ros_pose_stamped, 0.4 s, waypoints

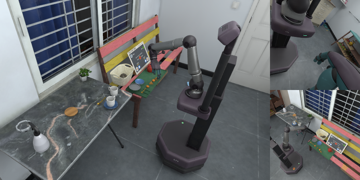R 410 -1 873, 1 0 -100, -74 68 0, 84, tips 15 -3 125, 24 95 126, 6 96 126, -10 40 66, -21 39 60. Base. Camera -14 1332 1771, 33 -71 -62, -88 -46 7
pose: {position: {x: 0.4104, y: -0.0014, z: 0.8735}, orientation: {x: -0.402, y: 0.916, z: 0.000, w: 0.003}}
gripper: {position: 0.0836}
thumb: {thumb_x: 0.0153, thumb_y: -0.0026, thumb_z: 0.1246}
index: {index_x: 0.0238, index_y: 0.0955, index_z: 0.1256}
middle: {middle_x: 0.0061, middle_y: 0.0964, middle_z: 0.1257}
ring: {ring_x: -0.0097, ring_y: 0.0402, ring_z: 0.0658}
little: {little_x: -0.0209, little_y: 0.0387, little_z: 0.0599}
base: {forward: 0.0000, left: 0.0000, turn_left: 0.000}

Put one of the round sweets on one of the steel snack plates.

pose: {position: {x: 0.4106, y: -0.0007, z: 0.8734}, orientation: {x: -0.402, y: 0.916, z: -0.001, w: 0.002}}
gripper: {position: 0.0840}
thumb: {thumb_x: 0.0152, thumb_y: -0.0032, thumb_z: 0.1245}
index: {index_x: 0.0237, index_y: 0.0955, index_z: 0.1256}
middle: {middle_x: 0.0060, middle_y: 0.0970, middle_z: 0.1255}
ring: {ring_x: -0.0098, ring_y: 0.0403, ring_z: 0.0650}
little: {little_x: -0.0207, little_y: 0.0386, little_z: 0.0599}
base: {forward: -0.0072, left: -0.0154, turn_left: 0.000}
